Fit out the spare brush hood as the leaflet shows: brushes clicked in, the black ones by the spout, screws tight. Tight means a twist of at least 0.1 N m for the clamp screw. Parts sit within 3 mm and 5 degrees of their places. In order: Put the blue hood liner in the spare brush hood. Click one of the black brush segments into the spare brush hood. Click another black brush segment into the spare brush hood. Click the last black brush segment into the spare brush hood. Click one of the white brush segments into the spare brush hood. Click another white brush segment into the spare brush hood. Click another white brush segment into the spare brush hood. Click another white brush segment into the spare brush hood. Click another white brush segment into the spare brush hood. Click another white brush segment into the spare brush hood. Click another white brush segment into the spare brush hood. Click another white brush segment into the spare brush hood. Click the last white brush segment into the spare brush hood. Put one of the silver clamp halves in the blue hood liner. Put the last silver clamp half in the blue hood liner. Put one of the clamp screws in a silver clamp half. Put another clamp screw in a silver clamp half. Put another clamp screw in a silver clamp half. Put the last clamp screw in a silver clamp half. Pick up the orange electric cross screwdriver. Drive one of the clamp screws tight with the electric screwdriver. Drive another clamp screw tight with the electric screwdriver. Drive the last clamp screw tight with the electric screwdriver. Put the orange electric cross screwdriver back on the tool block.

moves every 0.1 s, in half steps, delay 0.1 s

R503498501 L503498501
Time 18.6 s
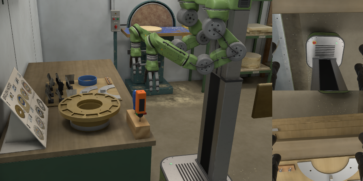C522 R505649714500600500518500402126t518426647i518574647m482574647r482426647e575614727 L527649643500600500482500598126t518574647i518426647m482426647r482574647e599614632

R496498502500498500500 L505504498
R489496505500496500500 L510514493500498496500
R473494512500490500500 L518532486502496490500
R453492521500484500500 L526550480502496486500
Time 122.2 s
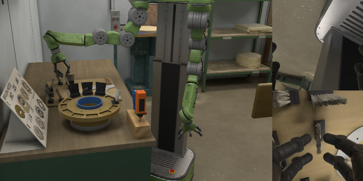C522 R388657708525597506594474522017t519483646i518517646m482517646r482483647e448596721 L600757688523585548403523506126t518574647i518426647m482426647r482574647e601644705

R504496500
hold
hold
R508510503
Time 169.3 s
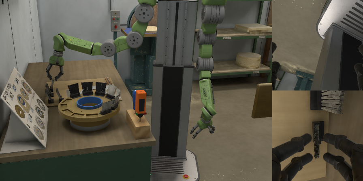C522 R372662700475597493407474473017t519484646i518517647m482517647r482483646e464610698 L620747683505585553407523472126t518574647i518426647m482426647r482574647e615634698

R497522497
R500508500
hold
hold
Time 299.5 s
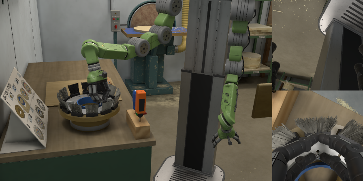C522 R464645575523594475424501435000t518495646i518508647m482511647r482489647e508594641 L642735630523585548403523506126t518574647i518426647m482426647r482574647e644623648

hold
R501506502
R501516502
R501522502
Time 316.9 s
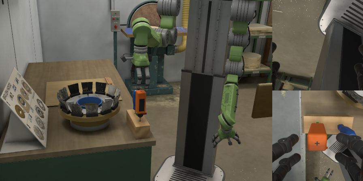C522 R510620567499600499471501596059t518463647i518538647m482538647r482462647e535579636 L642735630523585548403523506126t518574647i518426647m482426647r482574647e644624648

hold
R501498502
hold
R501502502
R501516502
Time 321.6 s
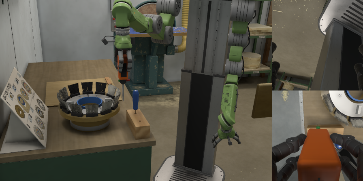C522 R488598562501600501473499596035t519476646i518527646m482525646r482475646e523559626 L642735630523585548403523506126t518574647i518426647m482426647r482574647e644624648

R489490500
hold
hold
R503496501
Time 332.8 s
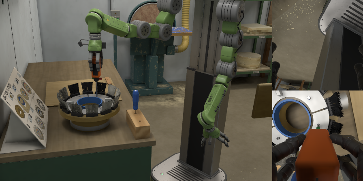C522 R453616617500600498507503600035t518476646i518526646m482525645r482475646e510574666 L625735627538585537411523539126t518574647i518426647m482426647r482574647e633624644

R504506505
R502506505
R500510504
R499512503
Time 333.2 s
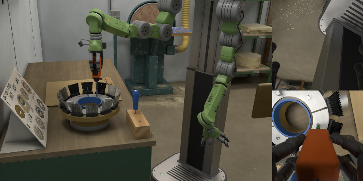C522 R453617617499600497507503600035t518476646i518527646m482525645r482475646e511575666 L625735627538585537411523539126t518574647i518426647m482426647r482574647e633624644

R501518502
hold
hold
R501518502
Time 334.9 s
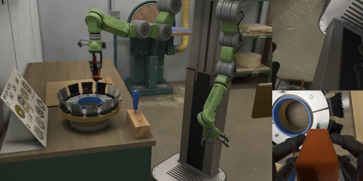C522 R453617617501600498500502600035t519475646i518526646m482526645r482475646e510574666 L625735627538585537411523539126t518574647i518426647m482426647r482574647e633624644

R503474501
R503474501499500503500
hold
hold
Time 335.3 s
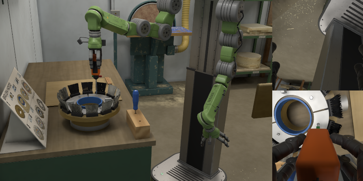C522 R453613617500600498499502600035t519476646i518527646m482525645r482475646e510572666 L625735627538585537411523539126t518574647i518426647m482426647r482574647e633624644

hold
hold
hold
hold
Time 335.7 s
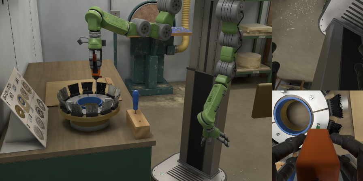C522 R453614617500600498499502600035t519476646i518527646m482525645r482475646e510572666 L625735627538585537411523539126t518574647i518426647m482426647r482574647e633624644

hold
hold
R503498501
hold
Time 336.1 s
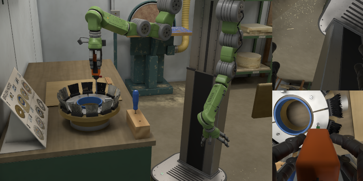C522 R453614617500600498499502600035t519476646i518527646m482525645r482475646e510572666 L625735627538585537411523539126t518574647i518426647m482426647r482574647e633624644

hold
R498490501
R491484500500502500500
R477480497
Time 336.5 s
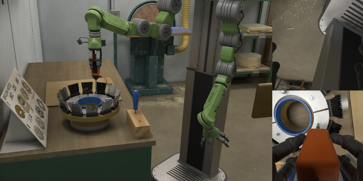C522 R452613617500600498499502600035t519476646i518527646m482525645r482475646e510572666 L625735627538585537411523539126t518574647i518426647m482426647r482574647e633624644

R462476493500504500500
R444478488498506501500
R432480485498508501500
R433488486498508501500
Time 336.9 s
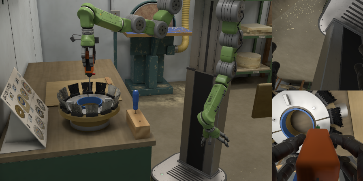C522 R442609614501600498503502600035t519476646i518527646m482525645r482475646e503566662 L625735627538585537411523539126t518574647i518426647m482426647r482574647e633624644

R440494489499508503500
R462498493
R479498496
R493498499
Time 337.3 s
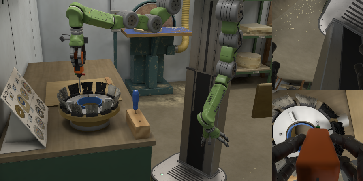C522 R431609612501600498507502600035t519476646i518527646m482525645r482475646e493560658 L625735627538585537411523539126t518574647i518426647m482426647r482574647e633624644

R501496502498502501500
hold
R503496501
hold
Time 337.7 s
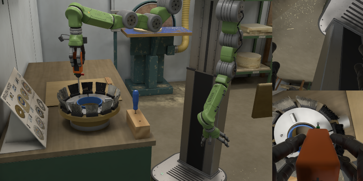C522 R430609612500600497508503600035t519476646i518527646m482525645r482475646e492559658 L625735627538585537411523539126t518574647i518426647m482426647r482574647e633624644

R503498501
R504506500501500502500
R504512500503500501500
R504516500
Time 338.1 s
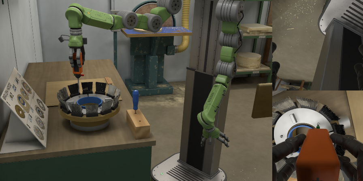C522 R430611611500600498508502600035t519476646i518527646m482525645r482475646e492560658 L625735627538585537411523539126t518574647i518426647m482426647r482574647e633624644

R504516498
R504518500
R503516503
R503514503
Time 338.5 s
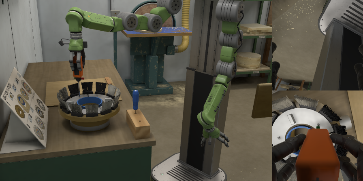C522 R430615611500600499508501600035t519476646i518527646m482525645r482475646e492562657 L625735627538585537411523539126t518574647i518426647m482426647r482574647e633624644

R503518503
R503520501
hold
R501520502
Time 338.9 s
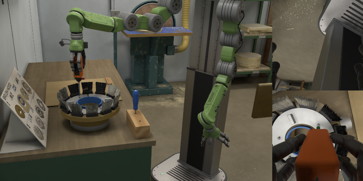C522 R431615611499600498508502600035t519476646i518527646m482525645r482475645e492563657 L625735627538585537411523539126t518574647i518426647m482426647r482574647e633624644

Rt499532486m501456477r501542478
hold
R502520504
hold
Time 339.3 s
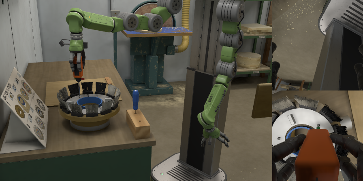C522 R430615611499600498508502600035t519476646i518526646m482525645r482475645e492563657 L625735627538585537411523539126t518574647i518426647m482426647r482574647e633624643

hold
hold
hold
hold
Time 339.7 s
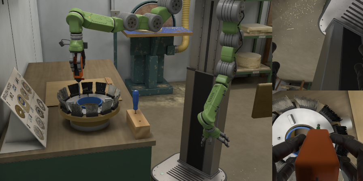C522 R430615611499600498508502600035t519476646i518526646m482525645r482475645e492563657 L625735627538585537411523539126t518574647i518426647m482426647r482574647e633624643

R503520503
Ri501455476m501456476r501542477
Ri501455476m501456476r501542477
Ri501455476m501456476r501542477
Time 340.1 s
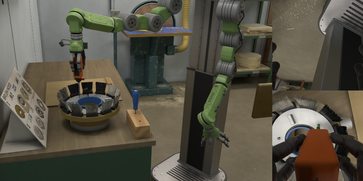C522 R430616611499600498508502600035t519476646i518526646m482525645r482475645e492563657 L625735627538585537411523539126t518574647i518426647m482426647r482574647e633624643

Ri501455477m501456477r501542478
Ri501455476m501456476r501542478
R502518504
hold
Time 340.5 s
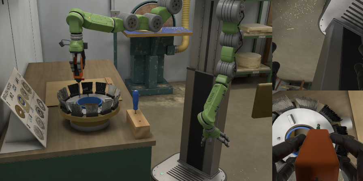C522 R430616611499600498508502600035t519476646i518526646m482525645r482475645e492563657 L625735627538585537411523539126t518574647i518426647m482426647r482574647e633624643

hold
R503518503
hold
hold
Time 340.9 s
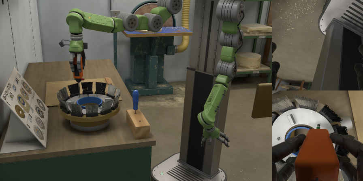C522 R430616611499600498508502600035t519476646i518526646m482525645r482475645e492563657 L625735627538585537411523539126t518574647i518426647m482426647r482574647e633624643

R502516504i501455477m501456477r501542478
Ri501455476m501456476r501543477
Ri501455476m501456476r501543477
R503518503i501455476m501456477r501542478
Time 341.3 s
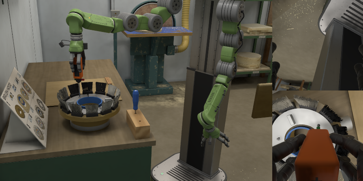C522 R430616611499600498508502600035t519475646i518526646m482525645r482475645e492563657 L625735627538585537411523539126t518574647i518426647m482426647r482574647e633624644

Ri501455476m501456477r501542478
Ri501455477m501456477r501542478
Ri501455476m501456476r501543477
Ri501455476m501456476r501543477
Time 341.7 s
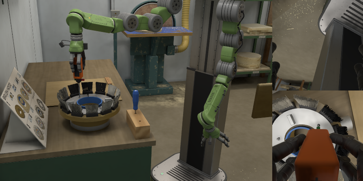C522 R430617611499600498508502600035t519475646i518526646m482525645r482475645e492563657 L625735627538585537411523539126t518574647i518426647m482426647r482574647e633624644

Ri501455476m501456477r501542478
Ri501455476m501456477r501542478
R502516504i501455476m501456477r501542478
Ri501455476m501456476r501542478
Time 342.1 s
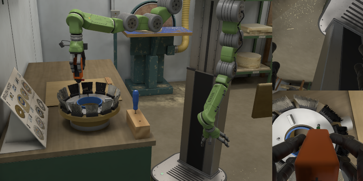C522 R430617611499600498508502600035t518475646i518526646m482525645r482475645e492563657 L625735627538585537411523539126t518574647i518426647m482426647r482574647e633624644

Ri501456476m501456476r501542478
R503518503i501455477m501456477r501542478
Ri501456477m501456477r501542478
Ri501456477m501456477r501542478
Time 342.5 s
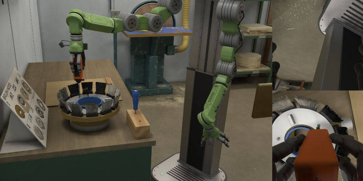C522 R430617611499600498507502600035t518475646i518526646m482526645r482475645e492563657 L625735627538585537411523539126t518574647i518426647m482426647r482574647e633624644

Ri501456477m501456477r501542478
Ri501456477m501456476r501542478
Ri501456477m501456476r501541478
Ri501457477m501456477r501541479
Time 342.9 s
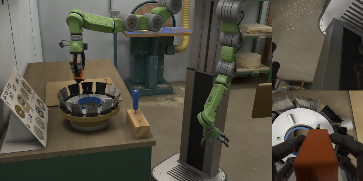C522 R430617611499600498506502600035t518475646i518525645m482526645r482476645e492563657 L625735627538585537411523539126t518574647i518426647m482426647r482574647e633624644

Ri501456477m501455476r501541479
R503516503
R503510503
R503502503
R503498503502500499500
R503494503500496500500
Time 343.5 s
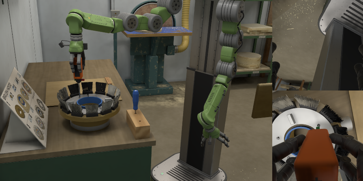C522 R430617611500600499506501600035t518475646i518526646m482526645r482476645e492563657 L625735627538585537411523539126t518574647i518426647m482426647r482574647e633624644

R504490505500496500500
R503486503500496500500t500533485i501456477m501456476r501542478
R503480503
R503474503498498501500
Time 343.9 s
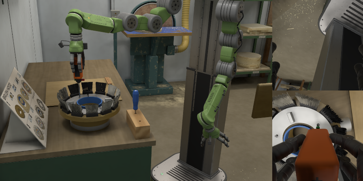C522 R430616611500600499501501600035t518475646i518526646m482525645r482475646e493563657 L625735627538585537411523539126t518574647i518426647m482426647r482574647e633624644

R505480502
R505494502
hold
hold
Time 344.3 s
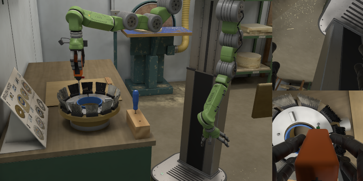C522 R430613611500600498500502600035t518475646i518526646m482525645r482475646e492561657 L625735627538585537411523539126t518574647i518426647m482426647r482574647e633624644

R504492498
R505486496500502500500
R506482484501504502500
R508480474499506503500
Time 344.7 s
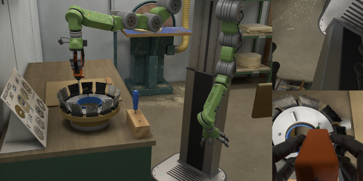C522 R430612610500600499502501600035t518475646i518526646m482525645r482475646e492560657 L625735627538585537411523539126t518574647i518426647m482426647r482574647e633624644

R509478467499508503500
R509480465498508501500
R506486473498506501500
R505492482
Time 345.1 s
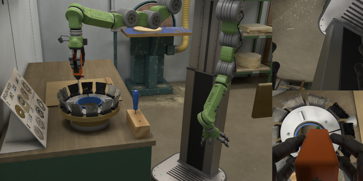C522 R431609603499600498507502600035t518475646i518526646m482525645r482475646e492556653 L625735627538585537411523539126t518574647i518426647m482426647r482574647e633624644

hold
hold
hold
hold
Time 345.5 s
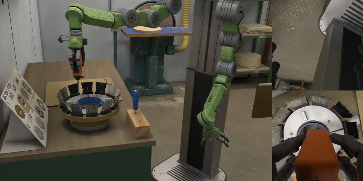C522 R432609601499600498507502600035t518475646i518526646m482525645r482475646e492555651 L625735627538585537411523539126t518574647i518426647m482426647r482574647e633624644

hold
hold
R503494503
hold
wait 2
